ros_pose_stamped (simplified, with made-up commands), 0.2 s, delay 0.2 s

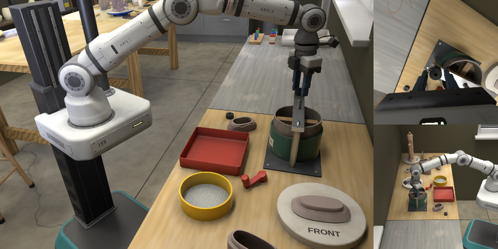R 619 449 172, 0 0 -100, 83 -56 0, 41. Base. Camera 960 -452 594, -60 62 -51, 75 66 -6
pose: {position: {x: 0.6185, y: 0.4493, z: 0.1715}, orientation: {x: 0.884, y: 0.467, z: 0.000, w: 0.001}}
gripper: {position: 0.0408}
base: {forward: 0.0000, left: 0.0000, turn_left: 0.000}

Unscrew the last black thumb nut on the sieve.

pose: {position: {x: 0.6183, y: 0.4493, z: 0.1719}, orientation: {x: 1.000, y: -0.003, z: -0.001, w: 0.001}}
